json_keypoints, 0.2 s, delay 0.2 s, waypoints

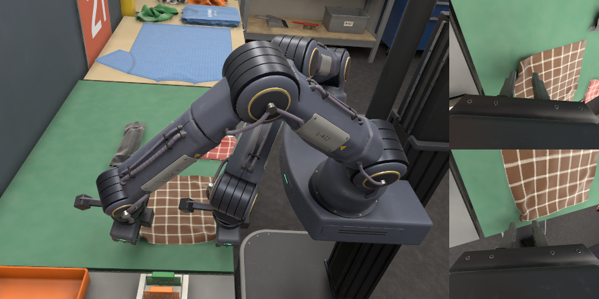R 339 223 788, 0 -39 -92, 1 -92 39, 30. L 541 224 787, 1 -40 -92, -14 -91 39, 30. Base. Camera 388 756 1443, -4 -79 -61, -100 0 7
{"right": {"points": [339.1, 270.3, 898.5, 339.1, 246.0, 778.4, 339.6, 200.2, 798.0]}, "left": {"points": [540.3, 271.8, 897.2, 537.7, 201.1, 797.1, 544.5, 246.8, 777.3]}, "base": [0.0, 0.0, 0.000]}

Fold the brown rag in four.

{"right": {"points": [339.3, 240.0, 942.4, 339.1, 226.9, 820.5, 339.6, 179.4, 835.9]}, "left": {"points": [540.1, 253.2, 940.6, 538.3, 190.3, 835.4, 543.9, 237.6, 819.0]}, "base": [-0.3, -0.7, 0.000]}
